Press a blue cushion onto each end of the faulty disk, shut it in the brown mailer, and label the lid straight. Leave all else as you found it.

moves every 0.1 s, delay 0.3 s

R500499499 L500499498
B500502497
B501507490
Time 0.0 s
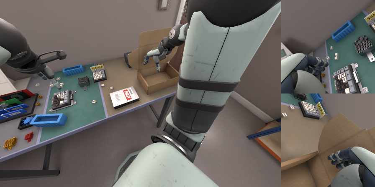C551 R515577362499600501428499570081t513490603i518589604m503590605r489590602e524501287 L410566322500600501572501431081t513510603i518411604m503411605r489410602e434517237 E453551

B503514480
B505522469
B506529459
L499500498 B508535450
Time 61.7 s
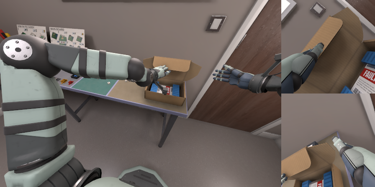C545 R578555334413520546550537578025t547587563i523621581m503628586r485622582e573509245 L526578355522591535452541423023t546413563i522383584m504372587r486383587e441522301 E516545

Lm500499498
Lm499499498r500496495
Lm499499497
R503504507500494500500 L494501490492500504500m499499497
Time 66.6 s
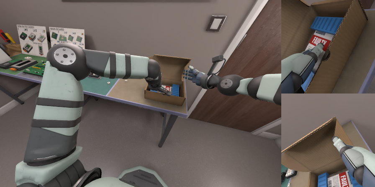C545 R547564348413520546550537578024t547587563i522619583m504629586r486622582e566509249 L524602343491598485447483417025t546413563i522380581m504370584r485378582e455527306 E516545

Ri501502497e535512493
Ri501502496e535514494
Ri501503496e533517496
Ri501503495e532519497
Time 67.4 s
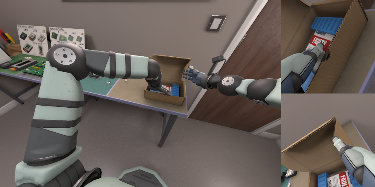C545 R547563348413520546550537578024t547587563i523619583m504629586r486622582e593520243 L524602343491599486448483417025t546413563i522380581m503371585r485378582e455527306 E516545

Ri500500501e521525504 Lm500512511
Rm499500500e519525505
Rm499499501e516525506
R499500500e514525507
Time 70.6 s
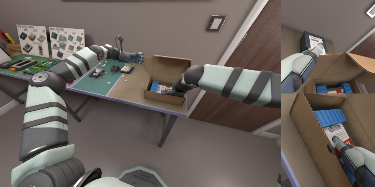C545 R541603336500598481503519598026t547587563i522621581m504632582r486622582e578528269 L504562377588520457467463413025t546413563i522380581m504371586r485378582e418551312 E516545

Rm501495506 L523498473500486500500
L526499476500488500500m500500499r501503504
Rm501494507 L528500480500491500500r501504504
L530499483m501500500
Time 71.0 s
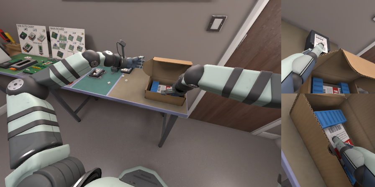C545 R541602337500598482503518598026t547587563i522621581m503632582r486622582e579528269 L509562365595520477485463408025t546413563i522380581m504371586r484376579e408552306 E516545

Rm501494508 L532501488500499500500m500501501r501504504
Rm501493508 L533504494m500501502r501501502
L532506503r500499499
Rm501494507 L530507512i500503503m500502503r500498498
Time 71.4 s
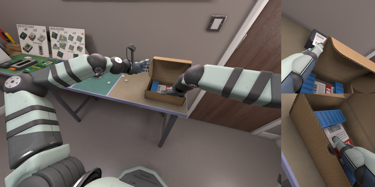C545 R541602337500598482503518598026t547587563i522621581m504631582r486622582e579529269 L519562358597520490498463407026t546413563i522378580m504370584r485379582e411548307 E516545

Rm500493508 L525506519i500502503m500503504
Rm500492508 L519504523i500500501
Rm500491509 L512501520m500503503
L506500512i500499498m501504504
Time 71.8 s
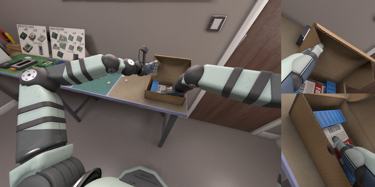C545 R541602337500598482503518598026t547587563i522621581m504631583r486622582e579528269 L531564359597520490498463407026t546413563i522380581m504369584r486379583e421546312 E516545

Rm500491509 L502499505
Rm500491509 L501499504m501500500
L496500492i500499499m502499498
Rm500491509 L488499475i500498498
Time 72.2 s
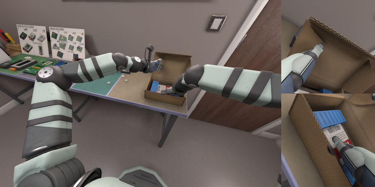C545 R541602337500598482503518598026t547587563i522621581m504630584r486622582e579528269 L536565367597520490498463407024t546413563i522380582m503374588r485378582e428547314 E516545

Rm500491510 L477495469m501497497e471502489
Rm500491510 L469490473i500498498m500497496
R500497495 L463483475500501501500m500498497
R500487492m500490511 L460476473501502503500
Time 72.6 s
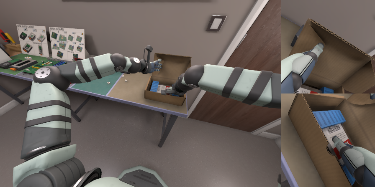C545 R541602337500598482503518598025t547587563i522621581m504630584r486622582e578528268 L534565363597520490498463407023t546413563i522380582m504374588r485378582e424546313 E516545

R500480488498500501500 L468474476506508512500m500500501
R500476486500499501500m500492506 L481477482513515524500
R502476485502498500500m500503497 L494482490516520532500
R505478484504498500500m500507493 L502487494517521535500
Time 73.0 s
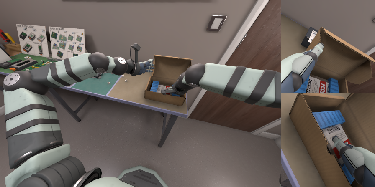C545 R541600335500598481503519598023t547587563i522621581m504625590r486622582e579527267 L519559352597522489498464407025t546413563i522379581m504371584r485378582e410546305 E516545

R505480483505498500500 L505489496518521534500
R505480482505498500500m500505494 L505490495518521534500
R504480481505497500500 L504490495518521534500
R504481480505497501500 L505491495518521534500
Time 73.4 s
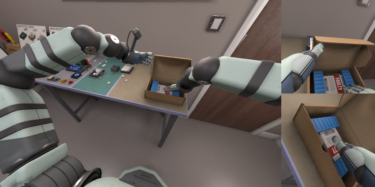C545 R541591330500599484501516599022t547587563i522621581m504623592r486622582e581522260 L514553347576561476485480403025t546413563i522379581m504371586r485378582e416533300 E516545

R503482480505497501500m500501499 L509494501517521534500
R503482480504498500500 L514498510516520532500
R501484480503499500500e509498483 L521503524510514523500
R498485479502499500500 L525509538503506512500
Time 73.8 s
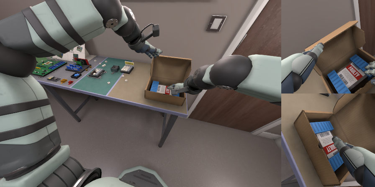C545 R543583323500600491497509600025t547587563i522621581m504628586r486622582e587519251 L514550345531593480463493408025t546413563i522379581m504371586r485378582e436516292 E516545

R497487480 L527513546
R496488481 L526513546499500501500e561541522
R495490483 L522509537499501500500e548544521
R496494489 L512503519500501501500e525529514
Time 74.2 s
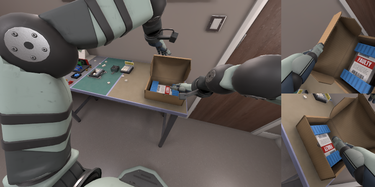C545 R543575314500600497495503600025t547587563i522621581m504629586r486622582e590517241 L522552358495599491448490415025t546413563i522379581m504371586r485378582e471518292 E516545

L502500505e508512505
hold
hold
hold
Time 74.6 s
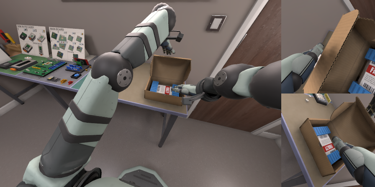C545 R542573308500600497495503600025t547587563i522621581m504629586r486622582e590516238 L530556370493599489447487416025t546413563i522379581m504371586r485378582e483530296 E516545

R500500502 L496508493500499499500
R500499504 L493514484
R499499504 L491512475
R499499504 L490507471i501500500
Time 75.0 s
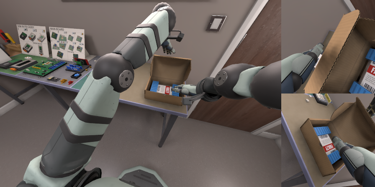C545 R542573308500600496495504600025t547587563i522621581m504629586r486622582e591516238 L530555370493599490447488416025t546413563i522379581m504371586r485378582e482528296 E516545

R500499504 L491507471
R501500505 L491509472i500502501
R500500505 L492512472
R500500505 L492515473i500502502
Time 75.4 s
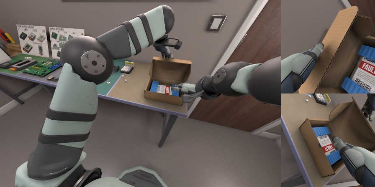C545 R542572310500600496495504600025t547587563i522621581m504629586r486622582e590516239 L527560362494599490448489415026t546413563i522378580m504371586r485378582e472520293 E516545

R500499504 L492517474i501502502
R500500504 L492518476i501501500
R500499504 L492520477
R501500505 L493520480i500500499e486502505
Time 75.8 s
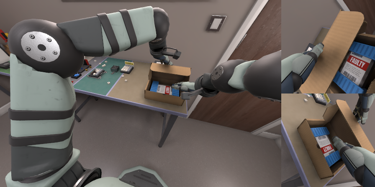C545 R542572313500600496495504600025t547587563i522621581m504629586r486622582e590516241 L524564351494599491448490415025t546413563i522379581m504371586r485378582e460515291 E516545

R501506506 L496513487i500500498e493503505
R502513507 L498505495i500500498
R503517509 Li500499497
R503516510 Li500499496
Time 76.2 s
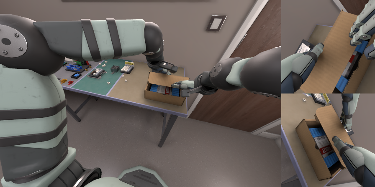C545 R543572315500600496495504600025t547587563i522621581m504629586r486622582e589516242 L521572342494599491448489416024t546413563i523380583m504371586r485378582e452514291 E516545

R502514511 Li500498495
R503513511 L499500499i500497494
R501514506500499500500 L499504496i500500501
R500514500 L498509493i500501502
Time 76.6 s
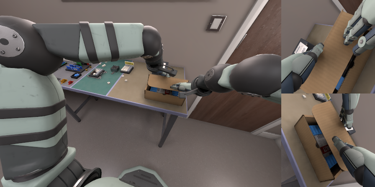C545 R544578319500600496495504600025t547587563i522621581m504629585r486622582e590518245 L521573340494599490448489416025t546413563i523380582m504371586r485378582e451514292 E516545

R499513495 L497511492i499504506
R498513495 L497512492i500502503
R498513495m498500500 L497513492i500500501
R498513495 L497513492i500501502
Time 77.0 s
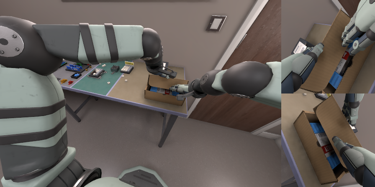C545 R545585321500600497494503600025t547587563i522621581m505629586r486622582e591521248 L521575339494599490448489416026t546413563i523378579m504371585r485378582e449514292 E516545

R499513496e503506506 L497513493
R499511495m498501499r500498502e503506506 L498513493i500501501m499501501
R497506489 L498512494i499502502
R495500483m498502498r499501498 L498511495
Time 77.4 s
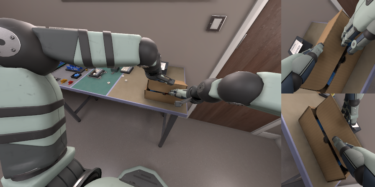C545 R544590319500600497494503600024t547587563i522621581m504628587r486622582e592522250 L520580336494599491448489416026t546413563i523378580m504370585r485378582e448515293 E516545

R498496482 L498512495i500501501
R503495484m501500500 L498513496m500501502
R506496486 L499514496i500500499
R506496486 L499515497i500499498m500501501
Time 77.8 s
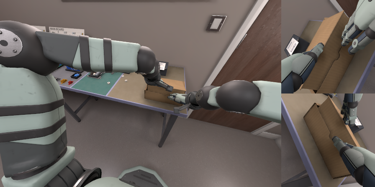C545 R543593315500600497494503600025t547587563i522621581m503629586r486620584e593523249 L519585334494599490448489416025t546413563i522380583m503371585r485378582e447516294 E516545

R506496486 L499515498m500503503
R505495487 L499514498i500498496m500502501
R503497491r500500501 L499512498m500501500
R502498496 L498507499m500500498
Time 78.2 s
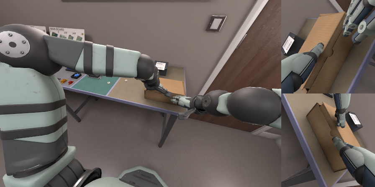C545 R545591309500600497494503600025t547587563i522621581m503629586r485622581e596522244 L519591333494599490448489416024t546413563i522382585m503371586r485378582e447517296 E516545

R506493497 L493492497499500501500m501500499
R513488497r500500499 L488478496m501501499
R516484494r500501498 L483469495m500500498
R517483493 L479468496m500500499e477494488
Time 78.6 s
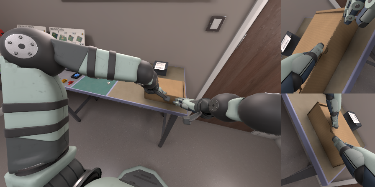C545 R547590306500600497494503600025t547587563i522621581m504629586r485622581e598522241 L519595333495599491448490415024t546413563i522382584m503371586r485378582e448519298 E516545

R516484494r500501499 L474471498
R515486495r500502498 L474476500m500500499
R509491497r500501498 L483485500m500496495
Rr500502498
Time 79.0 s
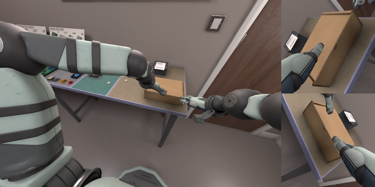C545 R554583304500600497494503600025t547587563i522621581m504629586r485621583e602524232 L511583331494599490448488416022t546413563i522382584m504375590r485378582e437515292 E516545

hold
R500500499r500501498 Li501498497
Rr500501498
L499499499t509506504i500502502m500499499r500501502
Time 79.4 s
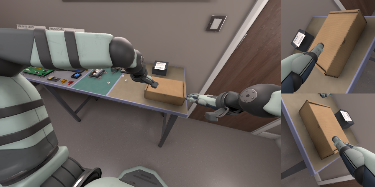C545 R557580303500600497494503600025t547587563i522621581m504629586r485621583e604524230 L505578332494599490448488416022t546413563i522381584m504374590r485378582e434514289 E516545

Rr500501499 Lt519527517i499511510m500507506r500518513
Rr500502498 Lt512552532i498521516m501519512r503562516
Rr500501498 Lt483571537i498523515m501530514r506582486
Rr500502498 Lt451573525i499516509m501528508r505561461
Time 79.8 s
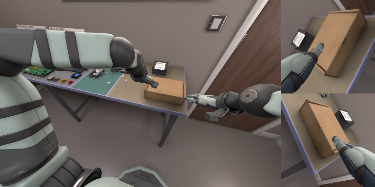C545 R557580303500600497494503600025t547587563i522621581m504629586r485621583e604524230 L505578332493599490448488416023t548414563i522382585m504374589r485378582e434514289 E516545

Rr500500499 Lt454549510r503526462
Lt472525498
Rr500499501 Lt489509497r500501494
L500499501t496499500i500502501m500502500r500500496
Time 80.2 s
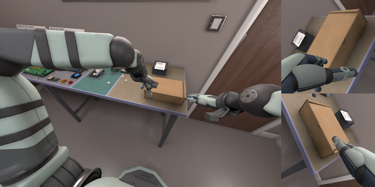C545 R557580303500600497494503600025t547587563i522621581m504629586r485622582e604524230 L505578332493599490448488416067t542485605i520407603m505404605r491462576e434514289 E516545

L504497511504499498500t498493501i500505501m500505500
L509495524509497496500t499489501i500508500m500508500
L516492540514496494500t500489500i500509500m500510500
L521491551517495492500t500489500i500509500m500511500
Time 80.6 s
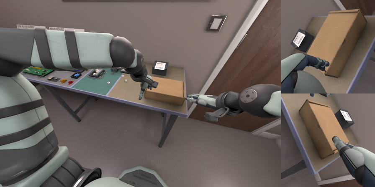C545 R557580303500600497494503600025t547587563i522621581m504629586r485622582e604524230 L505578332494599490448488416081t513509603i520413605m505411605r491467557e434514289 E516545

L522494556519495491500t500489500i500510500m500511500
L522499556519495491500t500489500i500511500m500511500
L522505555519494491500t500494500i500510500m500511500e524518524
L522511553519494492500t500496500i500504500m500505500e525522526
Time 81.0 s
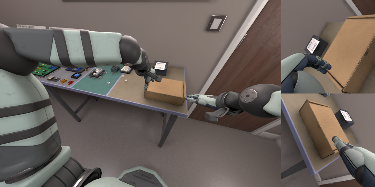C545 R557580303500600497494503600025t547587563i522621581m504629586r485621582e604524230 L512575348502600507452507412060t513495604i520424606m505422605r491467556e439515292 E516545

L521517550518495492500t500497500i500504500m500505500
L520522548517495492500i500504499
L519525546517495492500t501481496i499512498m500510498r500499498
L518526543516496493500t500499500i500501500m500502500r501500500
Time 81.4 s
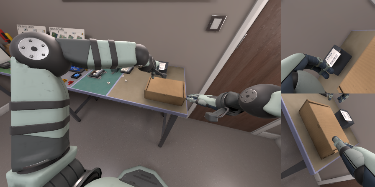C545 R557580303500600497494503600025t547587563i522621581m504629586r485621582e604524230 L522577371511594533462535414038t513486605i520436606m505435605r491467556e449522301 E516545

L515522535513497494500
L511516525510498495500r500500501
R499499499 L505508513
hold
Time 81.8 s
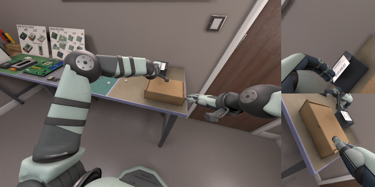C545 R557581303500600497494503600025t547587563i522621581m504629586r485621582e603524229 L530586391517582554472557422020t513475603i519443605m505442604r491466554e461534310 E516545

hold
hold
L501502506
L502504513
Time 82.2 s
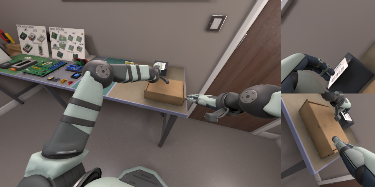C545 R557581302500600497494503600025t547587563i522621581m504629586r485621582e603524229 L533590399520577561476564427031t512483605i520439605m505439605r492466555e466541313 E516545

L504506519
L505507523
L505505521
L504502517
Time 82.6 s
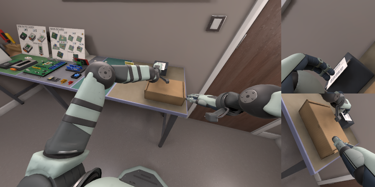C545 R557581303500600497494503600025t547587563i522621581m504629586r485621582e603524229 L534591401520577561476564427032t512483605i520439605m505439605r491466555e467543313 E516545

L503500512
L502500508
L500499504
hold
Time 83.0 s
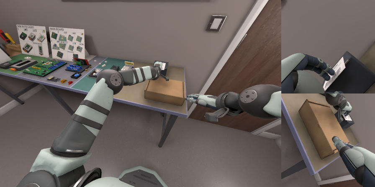C545 R557581302500600497494503600025t547587563i522621581m504629586r485621582e603524229 L536594410520577561476564427032t512483605i520439605m505439605r491466555e473551315 E516545

hold
hold
hold
hold
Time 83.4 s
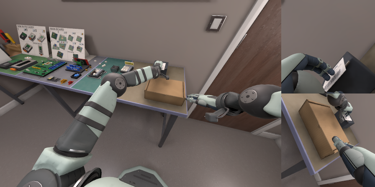C545 R557581302500600497494503600025t547587563i522621581m504629586r485621582e603524229 L537594413520577561476564427032t512483605i520439605m505439605r491466555e475554315 E516545

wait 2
Lt500495500i500504500m500503500
Lt500494500i500505500m500505500
Lt500494500i500505500m500505500
Lt500495500i500505500m500505500
Lt500496500i500505500m500505500
Lt500496500i500506500m501500500
Lt500495500i500506500
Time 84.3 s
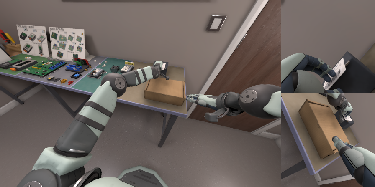C545 R557581302500600497494503600025t547587563i522621581m504629586r485621582e603524229 L537594413520577561476564427022t513478605i520443605m505443605r491466555e475554315 E516545

Lt500495500i500501500
Lt500495500i500500499
Lt500495500
Lt500495500
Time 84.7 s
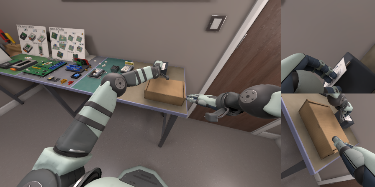C545 R557581303500600497494503600025t547587563i522621581m504629586r485621582e603524229 L537593413520577561476564427013t513472605i520448606m506445605r491466555e475554315 E516545

Lt500497499i500503499m499502499
Lt501492497i499506499m499504499r500500498
Lt501492496i499507498m500505498
Lt501491497i499508498m500505499r500500497
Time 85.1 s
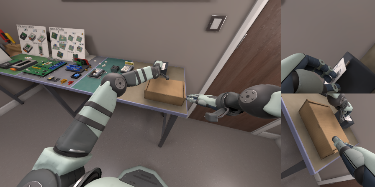C545 R557581303500600497494503600025t547587563i522621581m504629586r485621582e603524229 L537594413520577561476564427010t513468605i520447606m506444605r491466555e475554315 E516545

Lt501492497i499509497m500505498
Lt501492497m500506498r500500498
Lt501491497i498509497r500500498
Lt501490496i498510497m499506498r500500498
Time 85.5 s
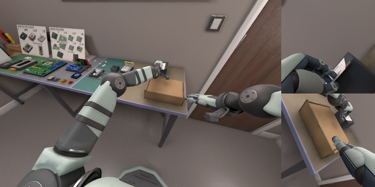C545 R557581303500600497494503600025t547587563i522621581m504629586r485621582e603524230 L537593413520576561476565427006t513465604i520448606m505446605r492466553e475554315 E516545

L500501500t501489496m499507498r500500498
L500499501t501489495i498511496m499507497r500499498
L500495501t501489495m500507497r500499498
L499488499
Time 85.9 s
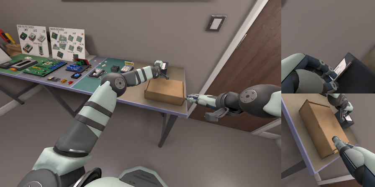C545 R557581303500600497494503600025t547587563i522621581m504629586r485621582e603525230 L537593413520576562477565428004t513464603i520448605m505447605r492466551e475554315 E516545

L497479494t501491497r500499498
L495470486m500503499
L493461481i499506498r500499499
L493455484m500503499
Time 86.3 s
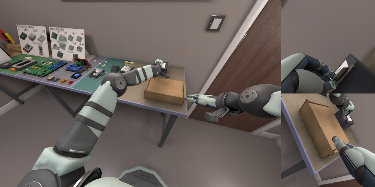C545 R557581303500600497494503600025t547587563i522621581m504629586r485621582e603524229 L537591413520577561476564427000t513461602i519451605m505450603r491465548e475553314 E516545

L492454482502499499500i499506498m500504498e486473489
L488455475507499498500i499507498e477469487
L485462469510500497500
L484472468510500497500
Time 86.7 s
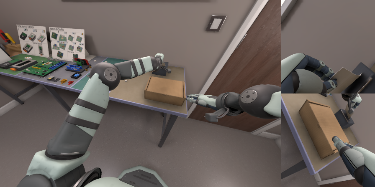C545 R557580302500600497494503600025t547587563i522621581m504629586r485621582e604524229 L535576408520577561476564427000t512461602i519453604m505451604r491464547e471541311 E516545

L488485476507499498500
L495494489504500499500
L499499498
L499500500500500500500
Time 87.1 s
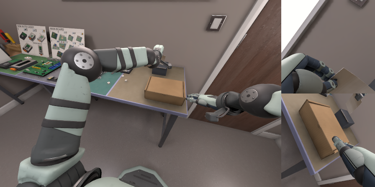C545 R557580303500600497494503600025t547587563i522621581m504629586r485621582e603524229 L530560397522568570479573435000t512461603i519453605m505451603r491464547e460528306 E516545

hold
hold
B497497500
B490487500
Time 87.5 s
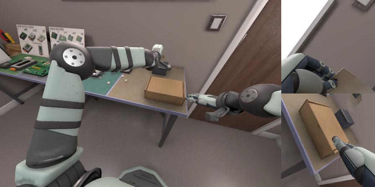C545 R557580303500600497494503600025t547587563i522621581m504629586r485621582e603524229 L529559394523565572480576438000t512461603i519453605m505451603r491464547e458526304 E516545

B480474500
B473463501
B469459501
B471461500
